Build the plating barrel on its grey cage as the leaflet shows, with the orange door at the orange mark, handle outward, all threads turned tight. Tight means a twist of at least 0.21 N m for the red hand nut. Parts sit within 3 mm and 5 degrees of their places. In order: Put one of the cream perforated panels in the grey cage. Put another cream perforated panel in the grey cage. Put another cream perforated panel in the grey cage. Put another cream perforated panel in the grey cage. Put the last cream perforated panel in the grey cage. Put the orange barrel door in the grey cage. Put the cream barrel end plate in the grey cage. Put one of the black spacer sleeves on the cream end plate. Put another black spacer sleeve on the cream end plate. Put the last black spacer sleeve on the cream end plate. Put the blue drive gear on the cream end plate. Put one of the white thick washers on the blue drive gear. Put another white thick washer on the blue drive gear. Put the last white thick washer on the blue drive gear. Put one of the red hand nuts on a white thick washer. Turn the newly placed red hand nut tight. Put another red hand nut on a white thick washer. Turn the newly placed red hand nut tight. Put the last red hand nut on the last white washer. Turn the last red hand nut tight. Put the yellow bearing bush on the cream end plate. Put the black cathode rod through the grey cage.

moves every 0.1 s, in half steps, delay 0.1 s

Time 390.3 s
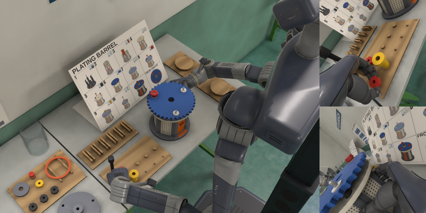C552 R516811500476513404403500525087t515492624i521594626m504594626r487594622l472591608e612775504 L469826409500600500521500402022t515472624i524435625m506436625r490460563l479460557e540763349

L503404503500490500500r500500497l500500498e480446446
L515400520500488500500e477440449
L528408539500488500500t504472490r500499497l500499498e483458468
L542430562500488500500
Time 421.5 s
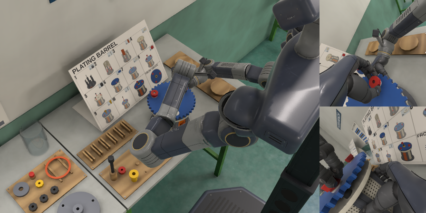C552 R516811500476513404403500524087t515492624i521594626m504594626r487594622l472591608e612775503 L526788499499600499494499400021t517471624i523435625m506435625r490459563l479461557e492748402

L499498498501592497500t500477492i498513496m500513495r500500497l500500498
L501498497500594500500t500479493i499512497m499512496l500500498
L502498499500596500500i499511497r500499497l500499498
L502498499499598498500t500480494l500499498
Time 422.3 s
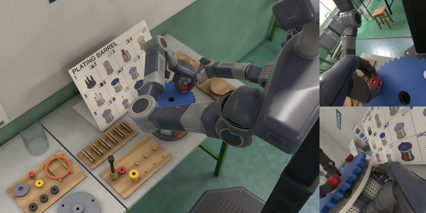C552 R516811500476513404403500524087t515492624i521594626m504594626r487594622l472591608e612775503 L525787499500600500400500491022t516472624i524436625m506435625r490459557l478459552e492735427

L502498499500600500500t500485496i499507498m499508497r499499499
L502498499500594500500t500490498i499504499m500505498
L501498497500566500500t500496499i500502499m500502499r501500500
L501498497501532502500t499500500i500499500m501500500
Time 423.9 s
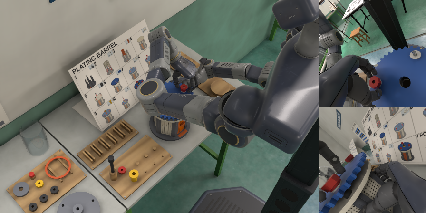C552 R516811500476513404403500524087t515492624i521594626m504594626r487594622l472591608e612775503 L525788499499600500403499525035t515478625i524429625m506428626r490460564l478460557e495732434

L501500497500400500500r500500501e472534404
L504498499500398500500
L503498497502400499500
L503498497502404499500
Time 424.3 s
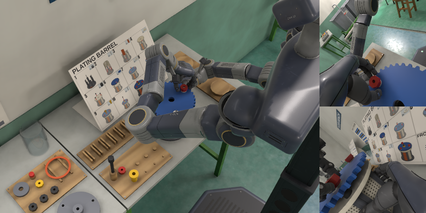C552 R516811500476513404403500524087t515492624i521594626m504594626r487594622l472591608e612775503 L525788499499600499413499451035t515478625i524429625m506428626r490460566l479460559e489739414

L503498497502406499500e515540449
L502498499500406500500
L502500499500406500500
L502500499500406500500
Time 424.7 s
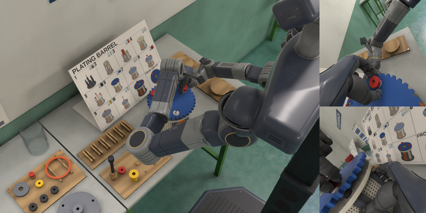C552 R516811500476513404403500524087t515492624i521594626m504594626r487594622l472591608e612775503 L525787499500600500466500406035t515478625i524429625m506428626r490460566l479460559e491747402

L502500499500404500500
L500500500500400500500
L500500500499398503500
L500502500497398503500e548518581
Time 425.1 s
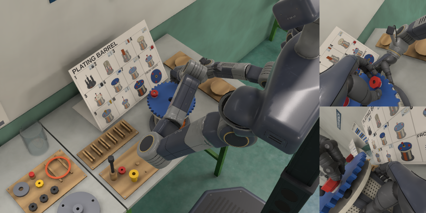C552 R516811500476513404403500524087t515492624i521594626m504594626r487594622l472591608e612775503 L525787499501600501537500407035t515478625i524429625m506428626r490460566l479460559e500757406

L501502497498412501500t500494500i500504500m500506500
L501500496498446501500
Rt501529503i500482500m499493499r501495501 L501502496499478503500i500505500m500506500
L501500496499498503500i500505500m500501500
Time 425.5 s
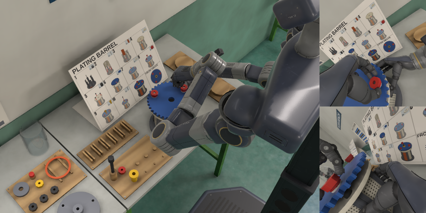C552 R516811500476513404403500524087t515492624i521594626m504594626r487594622l472591608e612775503 L525787499501600501583500445028t515474625i524431625m506432626r490460566l479460559e508760420

L501500497498524501500t500500499i500505500
L501502497498562501500t500491498i499503499m500506498r500500499e465492453
L501502496498588501500t501481495i499506498m499511496r500500497l500500498
L500500494500598500500t502472491i498510497m499513495e452478425
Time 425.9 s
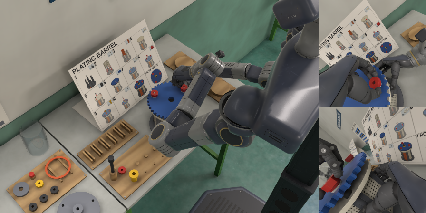C552 R516811500476513404403500524087t515492624i521594626m504594626r488594622l472591608e612775504 L526787500500600500571500429024t516474624i524436625m506434626r490460566l479460559e505759416

L501498496500602500500t501473490i499511496m499513494r500500497l501500497
L499498496500602500500t500475491i498512496m500514494r500500497
Rr500496500 L499500498501600497500t498477492m500514495l501499498
L499498498501596497500t498479493i498511497m500513495r500500497l500500498
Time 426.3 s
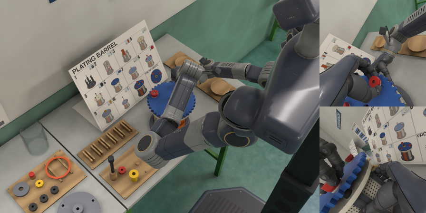C552 R516811500476514404403500524087t515492624i521593626m504594626r488594622l472591608e612775504 L526788499499600499504499400021t518470624i524435625m506434625r490460562l479460556e495753403

L499498498500594500500t498480493i499510497m500512495l500500498
L499500498500594500500t498481493i499509497m500512495r500499497l500500498
L499498498501596497500t498482494i499508498m500511496r500499497l500499498
L499498498499598498500t497482494l500499498
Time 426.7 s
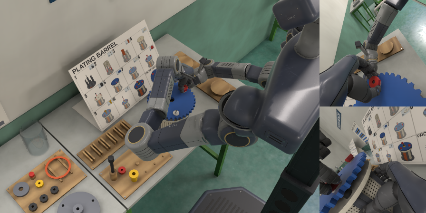C552 R516811500476514404403500524087t515492624i521594625m504594626r487594622l472591608e612775504 L525788499499600499438499422021t517471624i523435625m506434625r490460559l479460554e489743406

L500498500500602500500r500499498l500499498
L500498500500602500500e517460596
L502498499499602498500
L502498499499602498500t498483495r499499499
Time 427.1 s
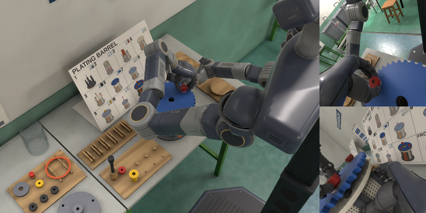C552 R516811500476513404403500524087t515492624i521594625m504594626r487594622l472591608e612775503 L525788499499600500401499485021t516471624i523435625m506434626r490458557l478459551e491737423

L502498499500602500500e547458598
L502498499500602500500
L504498499500596500500t499487496i500505498m500508497r500499500
L504498499498564501500t500495499i500502499m500503499r501500500
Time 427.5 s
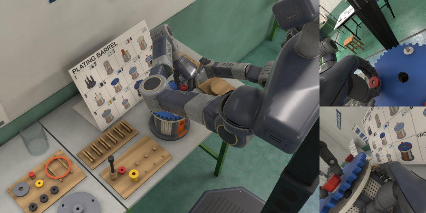C552 R516811500476513404403500524087t515492624i521594625m504594626r487594622l472591608e612775503 L525788499500600500418500557022t515471624i523436625m506434626r490458556l478459551e500729443

L503498497498532501500t500501500i500499500m500499500
Lt500502500i499498500m500498500r500501500
L501498497501504502500t499503500i499497500m500496500
L501498497t499503500i500495500m500495500
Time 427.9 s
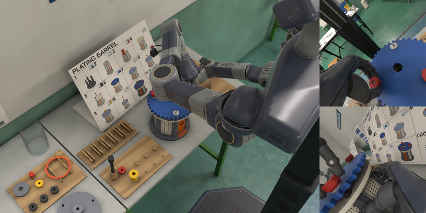C552 R516811500476513404403500524087t515492624i521594625m504594626r487594622l472591608e612775503 L525788499501600500440500580025t517474624i524434625m506433626r490458556l478459551e505726449

Lt499504500i500495501r500500503l500500503
Lr500501504l500501503
Rt500529503m501493500r500495501 L501498496500498500500r500501508l501502506
L501500496500468500500e482502485
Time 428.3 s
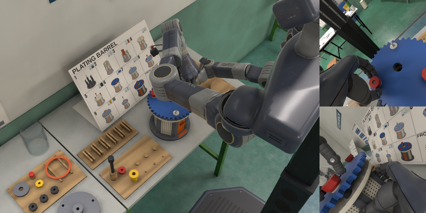C552 R516811500476513404403500524087t515492624i521594625m504594626r487594622l472591608e612775503 L525788499500600500440500580034t516477624i523429626m506428626r490459559l478459553e505726449

L503500497500428500500l500500503
L501500496500404500500r500500502l500500502
L501498496502398499500l500500502e446536415
L501498496502398499500r500500501
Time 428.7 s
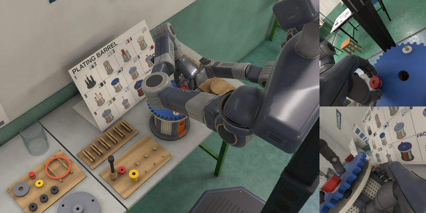C552 R516811500476513404403500524087t515492624i521593625m504594626r487594622l472591608e612776503 L525788499499600500416500555035t515478624i523429626m506428626r490459565l478460558e498730440

L501498497502398499500
L501498497502398499500e472538404
L501498497502398499500
L501498497500398500500e489526417
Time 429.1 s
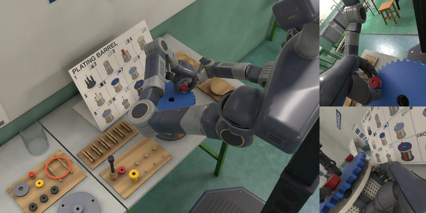C552 R516811500476514404403500524087t515492624i521593625m504594626r487594622l472591608e612775503 L525788499499600500402499480035t515478624i523429626m506428626r490459566l478461559e490738419

Rr500496500 L504498499499402498500e503534432
L504500499501404497500e518546448
L504500499502406499500
L502498499501406502500
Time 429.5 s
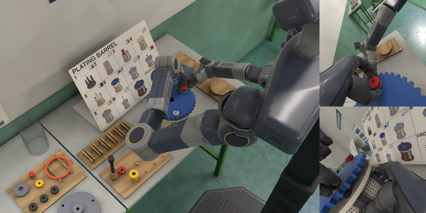C552 R516811500476514404403500524087t515492624i521593625m504594626r487594622l472591608e612776503 L525788499500600500449500414035t515478624i523429626m506428626r490459566l478461559e491746404

L502500499498404501500
L502500499500402500500
L500500500501398502500
L499500498498396501500
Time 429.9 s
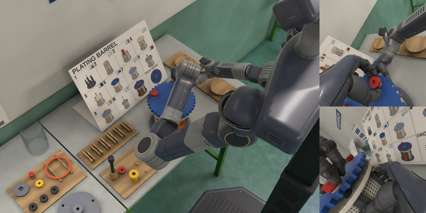C552 R516811500476514404403500524087t515492624i521593625m504594626r487594622l472591608e612775503 L526787499501600500519500402035t515478624i523429626m506428626r490459566l478461559e498756404

L499502498498396501500e546516582
L501502497497412503500t500495500i501507500m500506500
L501500497497446503500
L501500496498478501500t500495500i500507500m500506500
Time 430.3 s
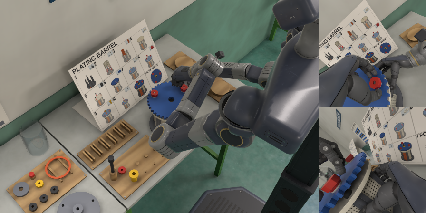C552 R516811500476513404403500524087t515492624i521593625m504594626r487594622l472591608e612775503 L525787500501600501575500434035t515478624i523429626m506428626r490459566l478461559e508761418

L501502496498498501500t499499500i500504499m500505499
L501502496498524501500t500491498i499506498m500505498
L501502496498562501500t501480494i498511496m499509496r500500497l500500498e468494449
L503500495500590500500t502473491i498513496m499512495l501500497
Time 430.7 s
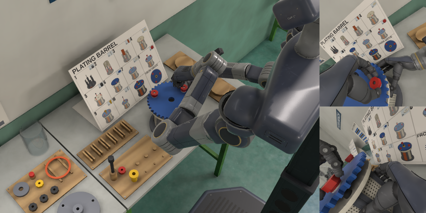C552 R516811500476513404403500524087t515492624i521593625m504594626r487594622l472591608e612776503 L525787500500600500581500441025t515475625i524435626m506434626r490459566l478461559e509761419

L503500495500600500500r500500497e452480425
L501500496500602500500i498514496r500500497l501499498
L501500496500602500500t501476492r500500497l501500498
L501500496500600500500t501478493i498513496l500500498
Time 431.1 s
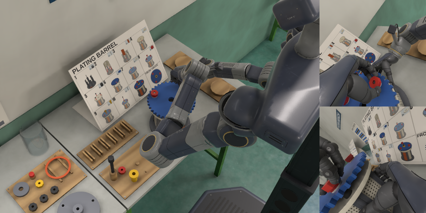C552 R516811500476513404403500525087t515492624i521593625m504594626r487594622l472591608e612775503 L526788499500600499532500405022t516472624i524436625m505435625r490460563l479460557e499756405

L501500496499598498500t501480493i498512496m500510496r500500497l500500498
L499500496499594498500t500481494i498511496l500500498
L499500498501594497500t500483495i498510497m501509497r500499497l500499498
L499500498502598499500t500484495l500499498
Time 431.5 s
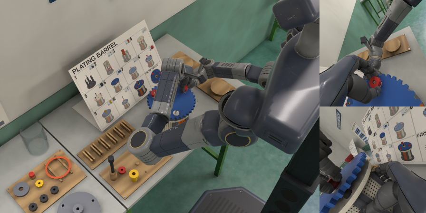C552 R516811500476513404403500524087t515492624i521593625m504594626r487594622l472591608e612775503 L526788499499600499453499412022t516472624i525436625m505435625r490460559l479460554e491746404

L499500498500600500500
L499500498500602500500m500509497r499499499l500499499
L499500498499602498500l500499499e515458596
L499498498500602500500
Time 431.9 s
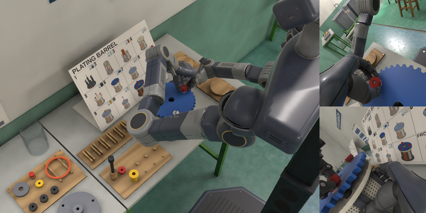C552 R516811500476513404403500524087t515492624i521593625m504594626r487594622l472591608e612775503 L525788499499600500406500467022t516472624i525436625m506434625r490459557l478459552e491740418

L501498497500602500500t499482495r500498499
L501500497498602501500e548456600
L502500499499602503500
Rt501529503i499482501r501495501 L502498499501596502500t499486496i498507498m500507497
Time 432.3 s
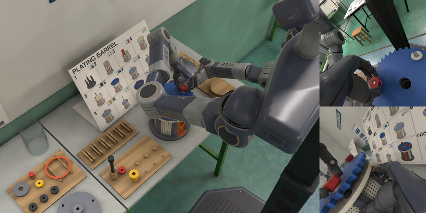C552 R516811500476513404403500524087t515492624i521593625m504594626r487594622l472591608e612776503 L525788499500600500409500542022t517472624i524437625m506435625r490457556l478458551e497731438

L502498499500564500500t498496499i500502499m500502499r500501500
L502498499500532500500t498501500i500499500m500499500
Rm499493500r500496500 Lt497503500i501498500m500497500
Lt497504500i500497500m500496500
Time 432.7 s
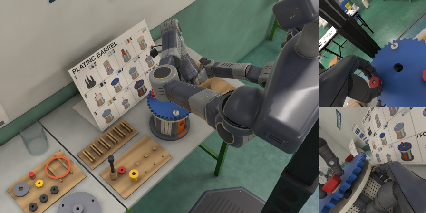C552 R516811500476513404403500525087t515492624i520594626m504594626r488594622l472591608e612776503 L525788499500600500438500579022t520472624i524436625m506435625r490457556l478458551e505726449

Lt498504500i500496500m500495500
Lt498504500i500494500r500501504l500502504
Lt498502500i499496500l500501503
L501500496500472500500r500501507l501502506e485502486
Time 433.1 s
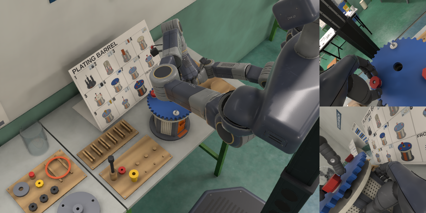C552 R516811500476513404403500524087t515492624i520594626m504594626r487594622l472591608e612776503 L525788499500600500441500580032t517477624i524431626m506429625r490458557l478459552e506726449

L501500496500430500500r500501505l500500503
L499500496500406500500r500501505l500500503
L499498496500402500500l500500502e449534418
L501498496502402499500r500500502
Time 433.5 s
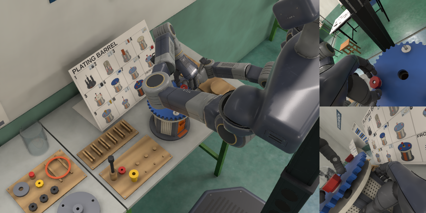C552 R516811500476513404403500524087t515492624i520594626m504594626r487594622l472591608e612776503 L525788499500600500417500556035t516478624i523429626m506429625r490459563l478460557e499730441

L501498496502400499500
L501498497502400499500l501500501e470538404
L501498497500402500500
L501500497500402500500
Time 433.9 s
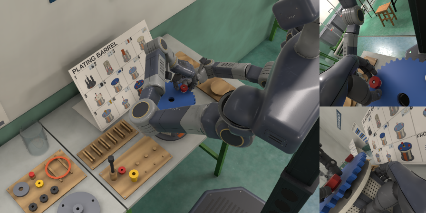C552 R516811500476513404403500524087t515492624i520594626m504594626r487594622l472591608e612775503 L525788499499600500403499476035t515478624i523429626m506429625r490460566l478460559e491738420

L503500497502402499500t500499500i500502500m500502500l500501501e494524426
L504496499501426497500t500490500i500511500m500510500
L504496499501462497500t500489500i500512500m500512500
L502500499500490500500t499490500i500506500m500505500
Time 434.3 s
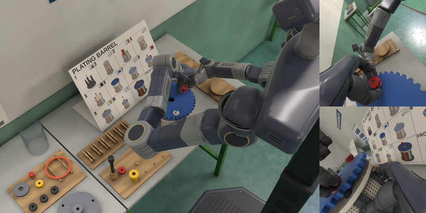C552 R516811500476514404403500524087t515492624i520594626m504594626r487594622l472591608e612775503 L525787499500600500439500421030t516476624i524432626m506432625r490460566l479461560e489743405

L499502498500506500500t500494498i499503498m500504498l500500499
L499502496498534501500t502482494i499507497m500508496r500500497l501500498
L499502496499562503500t503472489i498514495m499514493l501500497
L501502497500578500500i498515495r500500497
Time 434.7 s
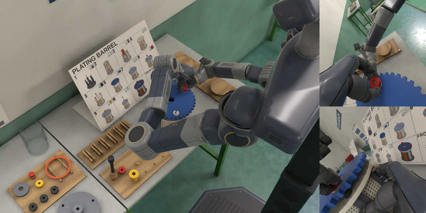C552 R516811500476513404403500524087t515492624i520594626m504594626r487594622l472591608e612775503 L525787499500600500435500424023t516472624i524435625m506434626r490460565l479461559e489743406

L501500497500582500500t499473490i497517495m500515494r500500497l501500497e506474568
L501500497500584500500t497473490r500500497
L501500497500584500500t495473490r500500497l501500498
L501500497500578500500i498517494r500500497l500500498e521466577
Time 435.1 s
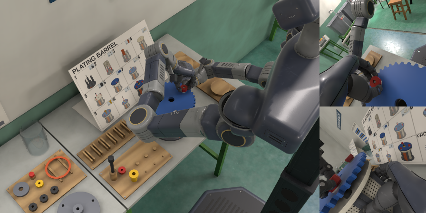C552 R516811500476513404403500524087t515492624i520594626m504594626r487594622l472591608e612775503 L525788499500600500403500474020t521471624i523436626m505436625r490460561l479461555e490738420

L501500496500572500500
L501500496500562500500t492472489m500512495r500499497l500499498
L501500496500552500500
L499500496500534500500t489472489m500511495
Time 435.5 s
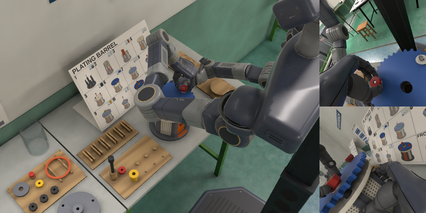C552 R516811500476513404403500525087t515492624i520594626m504594626r487594622l472591608e612775503 L525788499500600500404500527019t523471624i523436626m505438625r491460558l479461553e495732435

L499500498500516500500r499499499l500499499
hold
L501500496501502502500t487472489r499499499
R502498499500498500500
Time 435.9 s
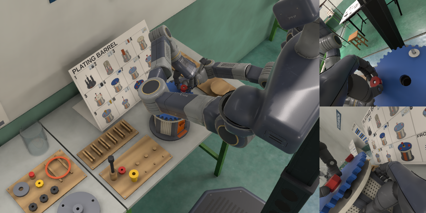C552 R516811500475513404403500525087t515492624i520594626m504594626r487594622l472591608e612776503 L525788499501600500409501541019t523471624i523435626m505438625r490459557l479459552e498731439

Lt486472488i499516494r500499499l500499499
L499500498
Rt499529502m501493499r500495501 L499500498500518500500
L501500497500538500500t485473488i498516495r500499500
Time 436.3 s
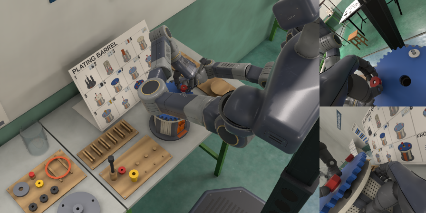C552 R516811500475513404403500525087t515492624i520594626m504594626r487594622l472591608e612775503 L525788499500600500408500540019t522471624i524436626m505437625r490458556l478458551e497731438

L501500497500534500500
Rr501496500 L502498499500518500500
hold
hold
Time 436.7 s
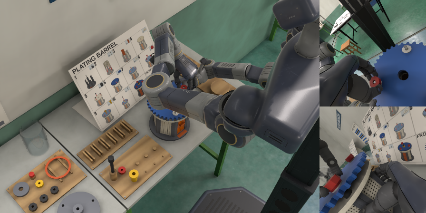C552 R516811500475513404403500525086t515492624i520594626m504594626r487594622l472591608e612776503 L525788499500600500418500557020t521470624i524435626m505437625r490457556l478458551e500729443

R501498497
hold
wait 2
L503500497
Le502492506
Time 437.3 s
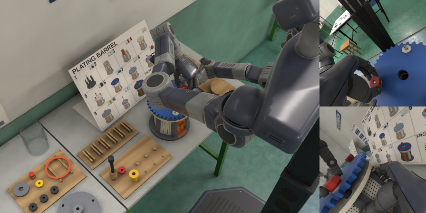C552 R516811500475513404403500525086t515492624i520594626m504594626r487594622l472591608e612776503 L525788499500600500418500557020t521470624i524435626m505437625r490457556l478458551e501729443

hold
hold
Lt493482494i499510497m501508497
Lt497496499i500502499m500502499
Lt500501500i500499500m500499500
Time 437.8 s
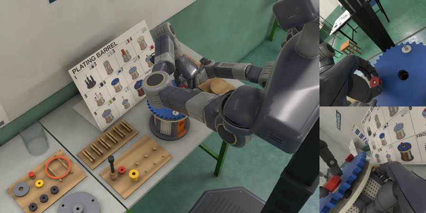C552 R516811500475513404403500525086t515492624i520594626m504594626r487594622l472591608e612775503 L525788499500600500418500557020t522471624i524436626m505437625r490457556l478458551e500728443

L501500497t499502500i500498500m500497500
Lt498503500i500496500m500496500
Lt497505500i500494500m500494500r500500501l500500501
Lt494506500m501494500r500502503l500502504
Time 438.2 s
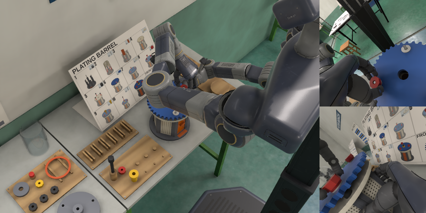C552 R516811500475513404403500525087t515492624i520594626m504594626r487594622l472591608e612775503 L525788499500600500418500558025t523474624i524433626m505434625r490457556l478458551e501728443

Lt493505500r500503504l500501503
Lt495501500r500501505l501502505
Lr500501504l500500503
L499492498t499501500i499498499m501498500l500500503
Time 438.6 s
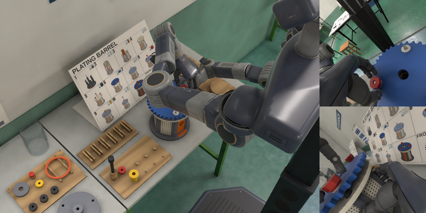C552 R516811500475513404403500525086t515492624i520594626m504594626r487594622l472591608e612775503 L525788499500600500419500558036t515479624i524428626m506428625r490459561l478460555e501728444

L501474497500498500500r500500502l500500502
L497458491501496502500i500498500r500500502
L480454473499492503500r500500502l501500501
L463466453498486501500r500500502l501500501
